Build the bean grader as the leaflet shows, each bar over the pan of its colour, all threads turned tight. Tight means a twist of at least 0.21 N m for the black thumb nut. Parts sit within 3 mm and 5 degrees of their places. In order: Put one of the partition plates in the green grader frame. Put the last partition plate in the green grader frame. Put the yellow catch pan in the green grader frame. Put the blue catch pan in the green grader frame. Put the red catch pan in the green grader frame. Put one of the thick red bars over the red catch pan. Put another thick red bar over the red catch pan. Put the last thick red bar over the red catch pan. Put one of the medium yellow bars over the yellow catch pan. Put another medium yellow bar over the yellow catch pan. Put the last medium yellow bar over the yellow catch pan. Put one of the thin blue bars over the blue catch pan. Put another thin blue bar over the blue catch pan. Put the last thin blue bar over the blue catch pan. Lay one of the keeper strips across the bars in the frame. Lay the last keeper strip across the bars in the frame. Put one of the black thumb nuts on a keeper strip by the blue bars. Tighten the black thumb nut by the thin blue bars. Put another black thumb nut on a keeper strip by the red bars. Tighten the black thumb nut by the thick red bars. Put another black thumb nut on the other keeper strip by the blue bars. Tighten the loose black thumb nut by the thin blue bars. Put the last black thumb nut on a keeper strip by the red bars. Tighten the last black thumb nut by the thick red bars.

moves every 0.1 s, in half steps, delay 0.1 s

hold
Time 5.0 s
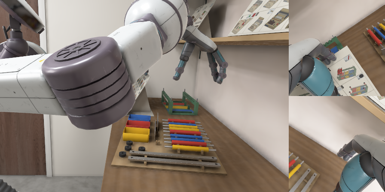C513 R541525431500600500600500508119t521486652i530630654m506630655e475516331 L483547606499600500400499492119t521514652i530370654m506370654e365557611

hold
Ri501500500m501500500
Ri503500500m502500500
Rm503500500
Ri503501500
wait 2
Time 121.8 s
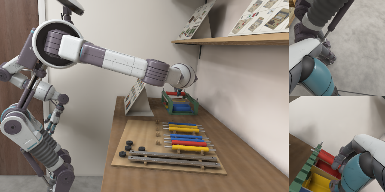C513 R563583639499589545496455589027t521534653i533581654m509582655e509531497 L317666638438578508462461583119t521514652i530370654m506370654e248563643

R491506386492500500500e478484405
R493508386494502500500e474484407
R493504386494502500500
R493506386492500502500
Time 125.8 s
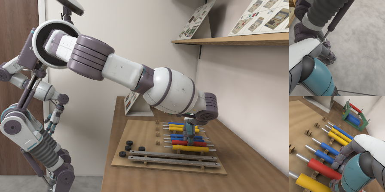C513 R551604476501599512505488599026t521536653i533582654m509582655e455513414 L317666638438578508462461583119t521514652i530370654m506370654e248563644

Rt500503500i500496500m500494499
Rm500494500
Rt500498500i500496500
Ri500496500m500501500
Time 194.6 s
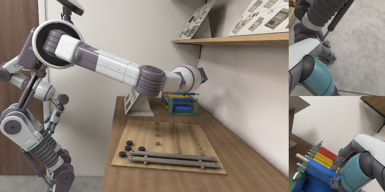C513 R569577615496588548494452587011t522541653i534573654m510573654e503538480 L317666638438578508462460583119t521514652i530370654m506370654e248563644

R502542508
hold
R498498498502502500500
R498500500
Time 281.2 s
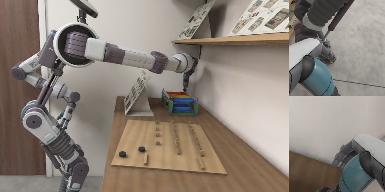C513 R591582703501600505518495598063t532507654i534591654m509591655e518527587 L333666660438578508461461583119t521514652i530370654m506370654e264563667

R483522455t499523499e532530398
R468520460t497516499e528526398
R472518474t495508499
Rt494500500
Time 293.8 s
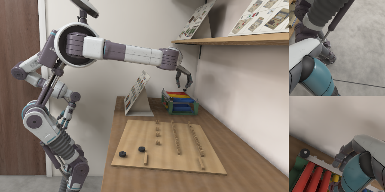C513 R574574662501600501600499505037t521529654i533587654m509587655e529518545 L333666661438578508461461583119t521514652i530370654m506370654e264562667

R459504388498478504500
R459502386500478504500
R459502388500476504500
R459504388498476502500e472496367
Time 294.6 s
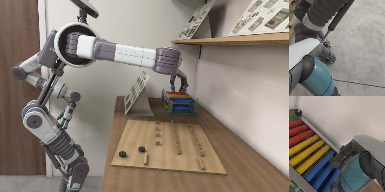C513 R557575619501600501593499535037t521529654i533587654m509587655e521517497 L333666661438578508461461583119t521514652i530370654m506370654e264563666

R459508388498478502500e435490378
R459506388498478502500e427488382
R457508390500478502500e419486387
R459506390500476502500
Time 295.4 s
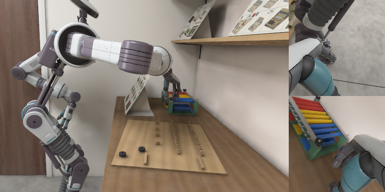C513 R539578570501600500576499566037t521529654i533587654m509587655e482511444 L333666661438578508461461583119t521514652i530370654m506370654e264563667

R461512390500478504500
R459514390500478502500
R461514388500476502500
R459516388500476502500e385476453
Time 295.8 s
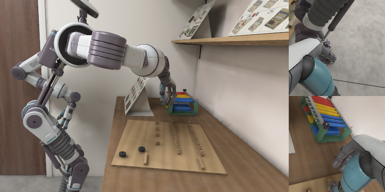C513 R531580550501600500565499576037t521529654i533587654m509587655e464507433 L333666661438578508461461583119t521514652i530370654m506370654e264563667

R461516390500478502500e387476459
R461518390500478502500e394478468
R461518390500478502500e403478478
R459522390500478502500e405484482
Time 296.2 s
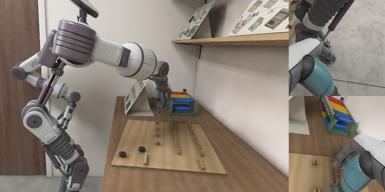C513 R523583528502600500552499585037t521529654i533587654m509587655e440502424 L333666661438578508461461583119t521514652i530370654m506370654e264562667

R461520390500478502500e413490487
R461520390498478502500e419498491
R461522390498478502500e426504494
R461522390500476502500e432506496
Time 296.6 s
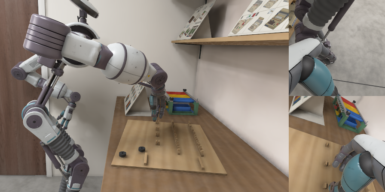C513 R514587505502600500538499593037t521529654i533587654m509587655e420500420 L333666661438578508461461583119t521514652i530370654m506370654e264563667

R459522390500476502500e436510498
R459522390498478502500e442510499
R461522390498478502500
R461522390498476502500
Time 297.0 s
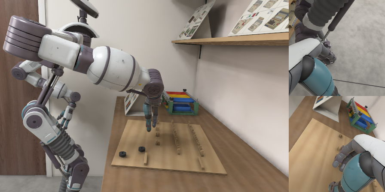C513 R506591483502600500522499598037t521529654i533587654m509587655e406502420 L333666661438578508461461583119t521514652i530370654m506370654e264563667

R462524394498478502500
R469536414498482502500
R478542439498486502500
R490532469
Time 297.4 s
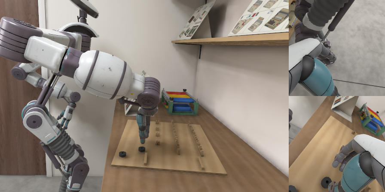C513 R499597463502600501508499600037t521529654i533587654m509587655e398503420 L333666661438578508461461583119t521514652i530370654m506370654e264563667

hold
hold
hold
R502516508500498502500e512512499
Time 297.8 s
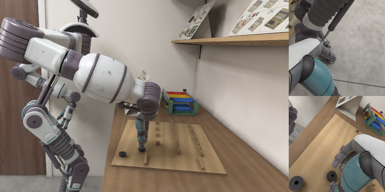C513 R498600461501600500506500600037t521529654i533587654m509587655e399504420 L333666661438578508461461583119t521514652i530370654m506370654e264563667

R503534516e520514499
R503540514
R502534504
R500520500
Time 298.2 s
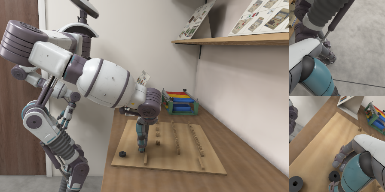C513 R498606463500600500505500600037t521529654i533587654m509587655e402505420 L333666661438578508461460583119t521514652i530370654m506370654e264563667

hold
hold
Rt500503500i500499500m500498500
Rt500506500i500495500m500495500
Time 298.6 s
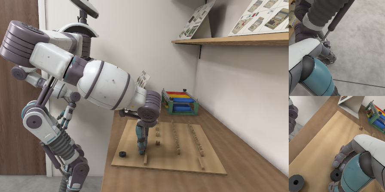C513 R498608463500600500505500600037t521529654i533587654m509587655e403506420 L333666661438578508461461583119t521514652i530370654m506370654e264563667

Ri500492500m500491500
Rt500505500m500495500
Rt500505500i500495500m500495500
Rt500501500i500501500m500499500
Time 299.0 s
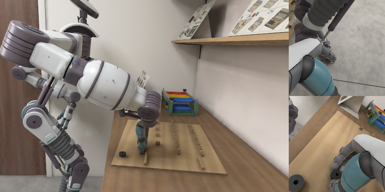C513 R498608463500600500505500600024t521535654i533580655m509580655e403506420 L333666661438578508461461583119t521514652i530370654m506370654e264563667

Rt501510497i500496499m500495498
Rt502519494i499492497m499491496
R500498500t502521493i499490497m499490496
R500478504i498490497m499489496
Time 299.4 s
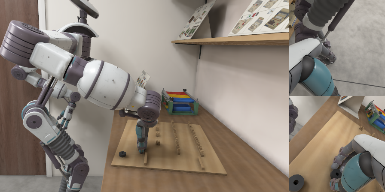C513 R498608463500600500505500600020t522538653i534579654m509579654e403506420 L333666661438578508461461583119t521514652i530370654m506370654e264563667

R501458514500502500500
R507450544500508500500
R512454575500512500500
R518466597500514500500e516492499
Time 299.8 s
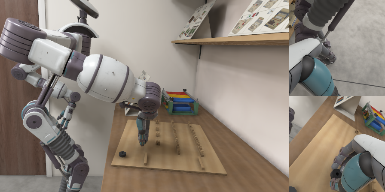C513 R499600469501600500509500600020t522538653i533579654m508578654e401504420 L333666661438578508461460583119t521514652i530370654m506370654e264563667

R522476605500516500500e528494498
R526480609500516500500e540494498
R526480609502516500500
R528480609502516498500
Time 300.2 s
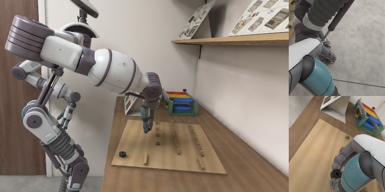C513 R504594491500600499520501598020t522538653i533579654m508578654e407502420 L333666661438578508461460583119t521514652i530370654m506370654e264563667

R532480608502516498500
R536480606502516500500t501518494
R540482606502516500500e581506507
R542484604502516498500e583514511
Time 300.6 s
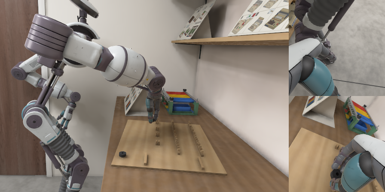C513 R511590513499600499531501595020t522538653i533579654m508578654e422500421 L333666661438578508461460583119t521514652i530370654m506370654e264563667

R546482603502516498500
R550480601502516498500
R554482599500516498500
R558484597500516498500
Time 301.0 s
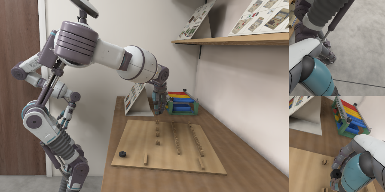C513 R520586534500600500542500591020t522538652i533579654m508578654e441503424 L333666661438578508461460583119t521514652i530370654m506370654e264563667

R562484597500516498500
R566484592500518498500t500519494i499490497m500490496
R567484590502518498500
R571484588502516498500
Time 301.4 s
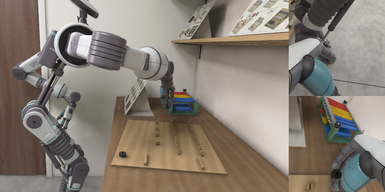C513 R533583554499600500552500585020t521538652i533579654m509578654e464508433 L333666661437578508461460583119t521514652i530370654m506370654e264563667

R575484586500516498500e598516564
R581486583500516498500e594510569
R583486581500516498500e588508571
R581490577500516498500e582508573
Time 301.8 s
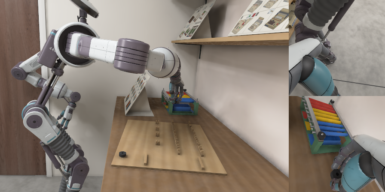C513 R549580572499600501562500579020t521538652i533579654m509578654e484511446 L333666661438578508461460583119t521514652i530370654m506370654e264562667

R583486577500518496500
R585486577498518498500
R585486577500516498500
R585488577500516498500
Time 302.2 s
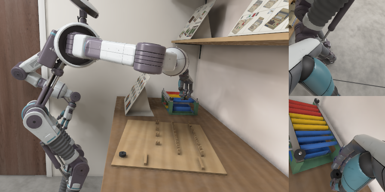C513 R566577588499600501571500571020t521538652i533579654m509578654e501513462 L333666661438578508461460583119t521514652i530370654m506370654e264563667

R585488575500516498500e561500591
R583486577500516496500e558496593
R580490573498516496500e552500593
R566510560498514498500e539508578
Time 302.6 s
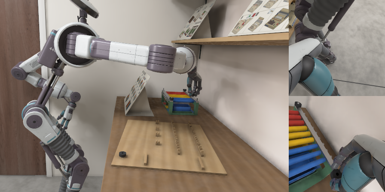C513 R585575606499600501579500561020t521538652i533579654m509578654e517514485 L333666661437578508461460583119t521514652i530370654m506370654e264563667

R551524543500510498500e525512557
R527522520500506496500
hold
hold
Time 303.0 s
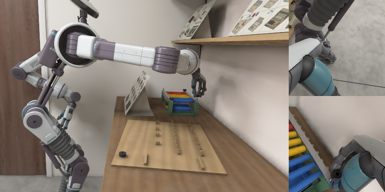C513 R591578612500600500582500557020t521538652i533579654m509578654e520516493 L333666661437578508461461583119t521514652i530370654m506370654e264563667

hold
hold
hold
R502502500
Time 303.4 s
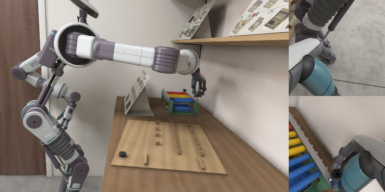C513 R591578612500600500582499557020t521538652i533579654m509578654e520516493 L333666661438578508461461583119t521514652i530370654m506370654e264563667

R502502500
Rt501518495
hold
hold
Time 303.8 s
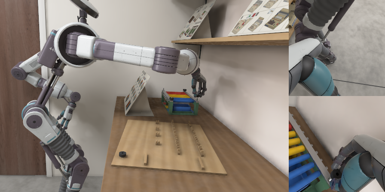C513 R592578612501600500582499557020t521538653i533579654m509578654e520516493 L333666661438578508461461583119t521514652i530370654m506370654e264563667

R500502498
R498504498
R498506498502500500500
R498506498
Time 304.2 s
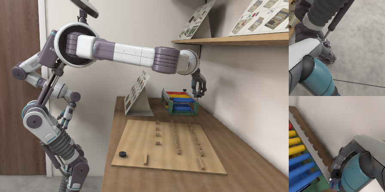C513 R591579612501600500582499557020t521538653i533578654m509578654e520516493 L333666661438578508461461583119t521514652i530370654m506370654e264563667

R500508498
R500510500t501517495m500491496
R500510502
R500510500
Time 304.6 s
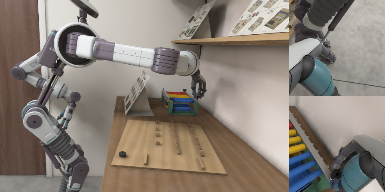C513 R591581612501600501582499557020t521538653i533578654m509578654e520517493 L333666661438578508461461583119t521514652i530370654m506370654e264563667

R500506500
hold
hold
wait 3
R498498500
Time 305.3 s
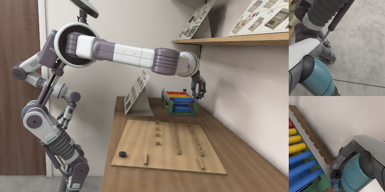C513 R591582612501600501582499557020t521538653i533578654m509578654e520517493 L333666661438578508461461583119t521514652i530370654m506370654e264563667

hold
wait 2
R498504500
R500508500
R500510500
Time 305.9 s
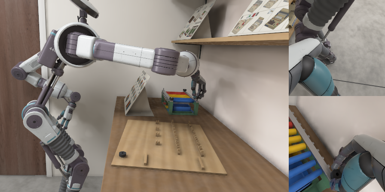C513 R591582612501600501582499557020t521538653i533578654m509578654e520518493 L333666661438578508461461583119t521514652i530370654m506370654e264563667

R498510500
R498506500
hold
hold
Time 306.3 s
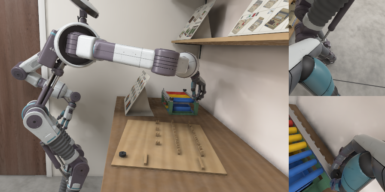C513 R591583612501600501582499557020t520538653i533578654m509578654e520518493 L333666661438578508461460583119t521514652i530370654m506370654e264563667

hold
Rt501509498i499495499m500495498
Rt500499500i500499500m500499500
Ri500501500m500501500
Rt500499500
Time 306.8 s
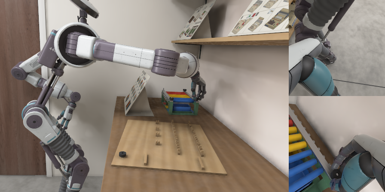C513 R591584612501600501582499557024t520536653i534580654m509580654e520518493 L333666661438578508461460583119t521514652i530370654m506370654e264563667

R498500500i500501500m500501500
Rt500499500i500501500
Rt500495500i500505500m500505500
Rt501491500i500510500m500510499
Rt501491500i500510500m500512499
Ri500506500m500506500
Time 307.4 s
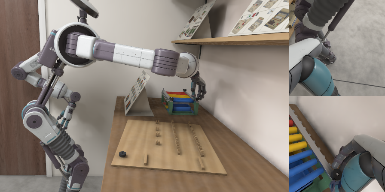C513 R591584612501600501582499557033t520532653i534585654m509585654e520518493 L333666661438578508461461583119t521514652i530370654m506370654e264563667

Rt500497500
hold
R502500500502500498500
R504500502506500492500
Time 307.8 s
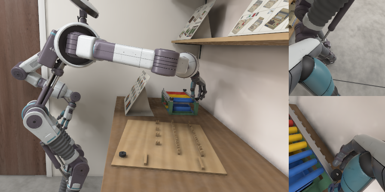C513 R591584612501600502582498557045t521526653i534591654m509591654e519519493 L333666661438578508461461583119t521514652i530370654m506370654e264563667

R504500504505500490500
hold
hold
hold
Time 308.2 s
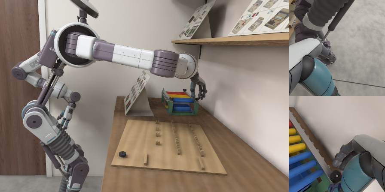C513 R592584612506600504582493557045t521526653i534591654m509591654e519520491 L333666661438578508461460583119t521514652i530370654m506370654e264563667

R510500525
R519500547e519498547
R529502550e521498553
R538500536t501503500e514498541
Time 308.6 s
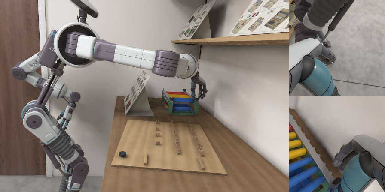C513 R594584618505600504582493557050t521520653i534591654m509591654e521520496 L333666661438578508461460583119t521514652i530370654m506370654e264563667

R543502509t499507500
R545498485502500498500t497508499
R532502462
R513502449500500498500t493502499
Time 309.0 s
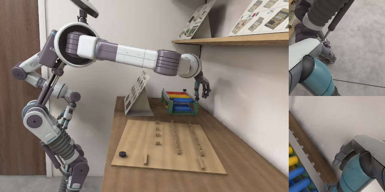C513 R602583621506600504582493557041t527529653i534591654m509591654e523519503 L333666661438578508461461583119t521514652i530370654m506370654e264562667

R489504453t492496500
R468506464t493491501
R455504489t497488502e490496473
R455502511t501487502
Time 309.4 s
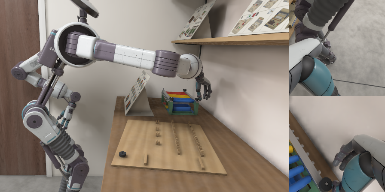C513 R600584612506600504582492557038t516532651i534591654m509591654e520520495 L333666661438578508461460583119t521514652i530370654m506370654e264562667

R468500534t504490502
R487502545t508495501
R513502541t509501501
R532502530t508506500
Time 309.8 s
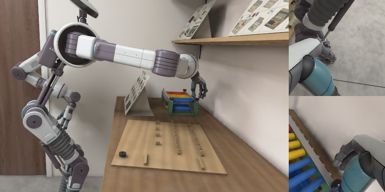C513 R594583618506600504582492557055t518515654i534591654m509591654e521520496 L333666661438578508461460583119t521514652i530370654m506370654e264563667

R543502509t504510500
R543502487t500511500
R530502464t496510499e495494484
R515502451t493506499e490492469
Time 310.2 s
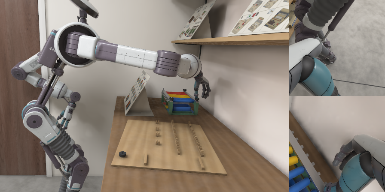C513 R602583620506600504582493557041t531529653i534591654m509591654e523520502 L333666661438578508461461583119t521514652i530370654m506370654e264563667

R491504450t490499500e485494457
R470506460t490493501
R455506485t492486502
R452506509t498482502
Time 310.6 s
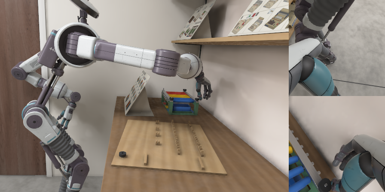C513 R600583612506600504582492557033t518538651i534591654m509591654e521519495 L333666661438578508461460583119t521514652i530370654m506370654e264563667

R466504534t503485502
R485502547t507491501
R511502543t509498501
R530502532t508505500
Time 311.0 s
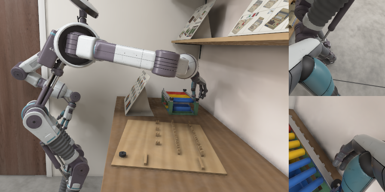C513 R594584618506600504582492557056t517515653i534591654m509591654e521520496 L333666661438578508461460583119t521514652i530370654m506370654e264563667

R543502508t505509500e510494525
R545502487t501512500
R532500464t497511500
R515502451t493508499
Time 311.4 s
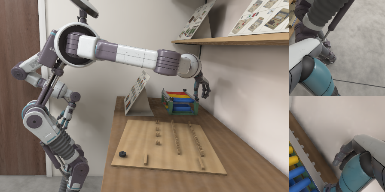C513 R602584621506600504582493557047t531524654i534591654m509591654e523520503 L333666661438578508461461583119t521514652i530370654m506370654e264563667

R491504448t490501500
R471506458t488493500
R457508483t490486502
R452508509t495481503
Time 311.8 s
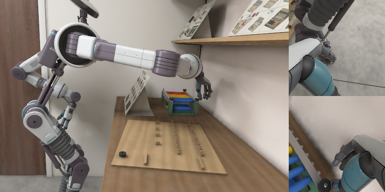C513 R600583612506600504582492556032t518539651i534591654m509591654e521519496 L333666661438578508461460583119t521514652i530370654m506370654e264563667

R464504534t501483502e505498512
R483502547t506490501
R511500545t509497501
R530504532t509504501
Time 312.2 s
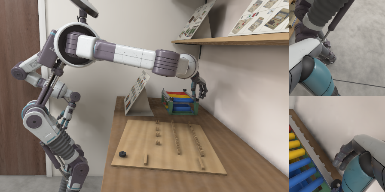C513 R594584618506600504582492557056t515514653i534591654m509591654e521520496 L333666661438578508461460583119t521514652i530370654m506370654e264562667

R545502509t506509500
R545502485t502513500
R534502464t497513499
R517502449t493509499e490496469
